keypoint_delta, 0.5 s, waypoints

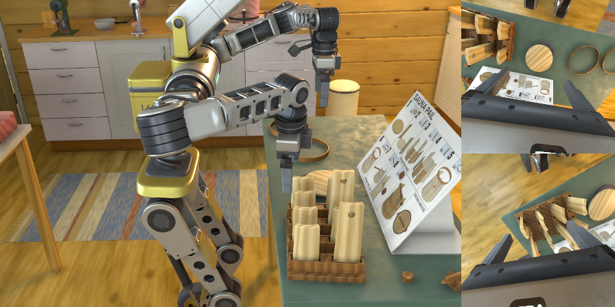R 120 531 891, 5 99 11, 24 -12 96, 110. L 239 461 1195, 0 100 0, 5 0 100, 110. Base. Camera 1581, -2 47 88, 100 4 0

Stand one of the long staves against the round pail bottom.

R509519478492511540519475525 L500500500 B500500500
